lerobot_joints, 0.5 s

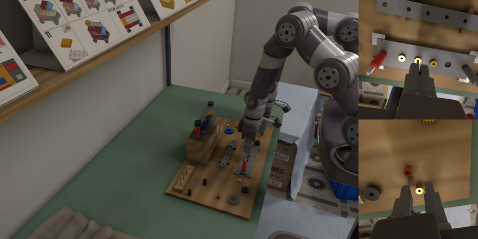R joints 0 27 42 105 2 6 -3, 353 -189 49, 0 0 -100, 2 -100 0, 21. L joints -28 46 3 118 -1 13 30, 373 22 85, 1 0 -100, 2 -100 0, 2. Torso joints 747. Base. Camera 253 937 789, 34 -77 -54, -91 -40 -1
{"right_j1.pos": 0.1, "right_j2.pos": 26.6, "right_j3.pos": 42.3, "right_j4.pos": 105.5, "right_j5.pos": 1.9, "right_j6.pos": 5.6, "right_j7.pos": -3.0, "right_grip.pos": 22, "left_j1.pos": -28.2, "left_j2.pos": 45.6, "left_j3.pos": 2.5, "left_j4.pos": 118.4, "left_j5.pos": -0.7, "left_j6.pos": 13.0, "left_j7.pos": 29.7, "left_grip.pos": 3, "t1.pos": 747.4, "forward.pos": 0.0, "left.pos": 0.0, "turn_left.pos": 0.0}

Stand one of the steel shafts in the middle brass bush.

{"right_j1.pos": 0.3, "right_j2.pos": 29.3, "right_j3.pos": 43.2, "right_j4.pos": 103.4, "right_j5.pos": 2.6, "right_j6.pos": 4.0, "right_j7.pos": -3.7, "right_grip.pos": 22, "left_j1.pos": -28.1, "left_j2.pos": 47.2, "left_j3.pos": 3.1, "left_j4.pos": 117.4, "left_j5.pos": -0.7, "left_j6.pos": 11.9, "left_j7.pos": 29.7, "left_grip.pos": 0, "t1.pos": 747.4, "forward.pos": 0.0, "left.pos": 0.1, "turn_left.pos": 0.0}
